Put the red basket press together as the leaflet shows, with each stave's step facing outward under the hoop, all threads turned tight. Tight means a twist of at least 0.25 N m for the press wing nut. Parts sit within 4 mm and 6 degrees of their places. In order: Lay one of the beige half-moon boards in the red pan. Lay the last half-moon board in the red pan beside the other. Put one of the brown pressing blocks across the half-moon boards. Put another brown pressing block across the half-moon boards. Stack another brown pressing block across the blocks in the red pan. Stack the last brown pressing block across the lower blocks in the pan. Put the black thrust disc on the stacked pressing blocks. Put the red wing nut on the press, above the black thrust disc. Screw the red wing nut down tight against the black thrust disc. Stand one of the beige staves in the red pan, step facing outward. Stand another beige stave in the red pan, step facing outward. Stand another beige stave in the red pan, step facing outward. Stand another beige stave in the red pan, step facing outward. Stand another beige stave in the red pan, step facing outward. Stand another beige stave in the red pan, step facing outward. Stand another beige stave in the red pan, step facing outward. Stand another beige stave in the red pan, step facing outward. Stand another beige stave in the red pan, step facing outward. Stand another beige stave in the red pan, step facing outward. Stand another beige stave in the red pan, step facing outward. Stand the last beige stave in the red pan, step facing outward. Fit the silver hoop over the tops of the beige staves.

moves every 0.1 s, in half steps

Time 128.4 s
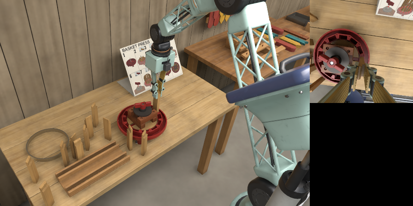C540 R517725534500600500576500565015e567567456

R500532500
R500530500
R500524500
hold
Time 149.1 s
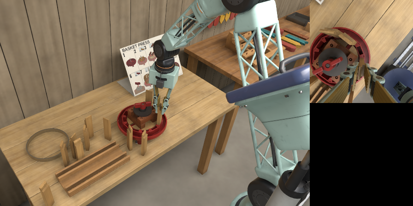C540 R522731512500600500595500467017e568561446

hold
hold
hold
R500498500
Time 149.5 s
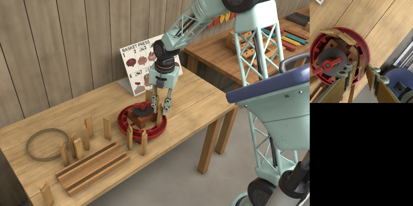C540 R522731512500600500595500467032e568561446

R500482500
R498462499
R499434497
R497422493
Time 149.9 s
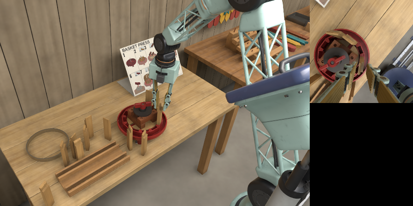C540 R522722511500600500595500467032e571558441

R491430480
R479456462500502500500
R464490435498504499500
R454514410498504499500
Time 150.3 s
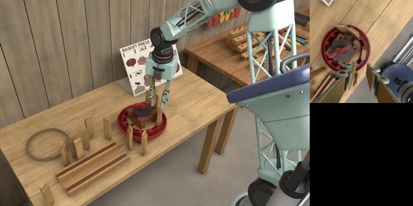C540 R516714501500600500594500466032e574554432

R446532396498504499500
R447534394500504500500
R453540407499504502500
R462540424496504502500
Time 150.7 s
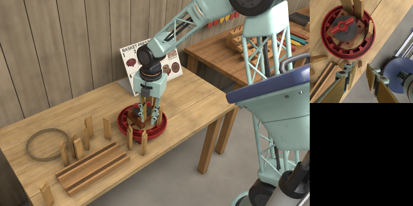C540 R506722481501600502593500463032e567553424

R475536452
R487528476
R496516491
hold
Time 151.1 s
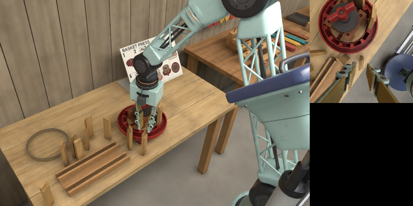C540 R503727476501600501593500462032e563554424

hold
hold
hold
R500520500
